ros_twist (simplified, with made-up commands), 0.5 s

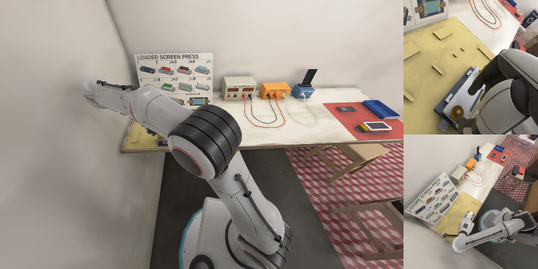R 402 450 79, 0 0 -100, 43 -90 0, 30, tips 21 30 176, 21 103 178, 9 61 105, -14 57 93, -30 55 85. Base. Camera 15 173 588, 62 11 -78, 18 -98 0

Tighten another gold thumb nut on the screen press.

twist: {linear: {x: 0.005, y: -0.023, z: 0.010}, angular: {x: 0.00, y: 0.00, z: 0.70}}
gripper: {position: 0.031}
thumb: {thumb_x: 0.000, thumb_y: 0.000, thumb_z: 0.000}
index: {index_x: 0.000, index_y: 0.000, index_z: 0.000}
middle: {middle_x: 0.000, middle_y: 0.000, middle_z: 0.000}
ring: {ring_x: 0.000, ring_y: 0.000, ring_z: 0.000}
little: {little_x: 0.000, little_y: 0.000, little_z: 0.000}
cmd_vel: {linear: {x: 0.000, y: 0.000}, angular: {z: 0.000}}
